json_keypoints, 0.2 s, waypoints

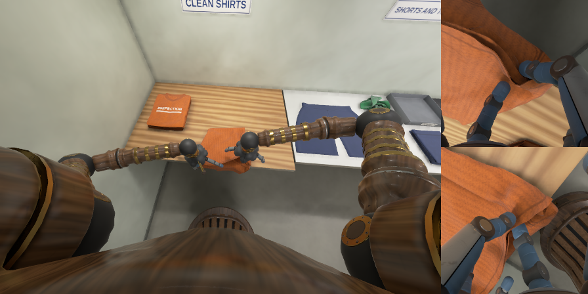R 516 -106 886, 24 -6 -97, -94 22 -24, 0, tips 0 -11 182, 116 0 177, 0 7 183, -116 0 176. L 489 167 835, 24 -6 -97, -94 22 -24, 25, tips 0 22 179, 142 0 161, 0 -22 179, -145 0 159. Base. Head 5 60. Camera 103 6 1698, 49 4 -87, 9 -100 0
{"right": {"points": [487.6, -99.3, 1002.7, 525.5, -108.2, 888.8, 506.7, -103.7, 883.9], "thumb": [0.0, -11.0, 182.1], "index": [115.5, 0.0, 177.0], "middle": [0.5, 7.4, 182.6], "ring": [-116.0, 0.0, 176.5]}, "left": {"points": [460.7, 174.0, 951.8, 467.8, 172.1, 829.9, 510.4, 162.1, 840.9], "thumb": [0.0, 22.4, 179.0], "index": [142.0, 0.0, 161.2], "middle": [0.0, -22.4, 178.9], "ring": [-144.8, 0.0, 158.7]}, "base": [0.0, 0.0, 0.000], "head": [0.086, 1.047]}

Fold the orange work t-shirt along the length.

{"right": {"points": [486.5, -98.8, 1002.3, 525.4, -108.2, 888.7, 506.6, -103.7, 883.6], "thumb": [0.0, 21.0, 160.8], "index": [116.5, 0.0, 176.6], "middle": [-0.5, -37.5, 151.0], "ring": [-116.0, 0.0, 176.4]}, "left": {"points": [458.5, 174.5, 951.8, 464.3, 173.3, 830.0, 506.1, 163.4, 840.1], "thumb": [0.0, 22.3, 179.0], "index": [144.8, 0.0, 158.3], "middle": [0.0, -22.6, 178.7], "ring": [-145.9, 0.0, 157.8]}, "base": [-0.2, 0.0, 0.000]}
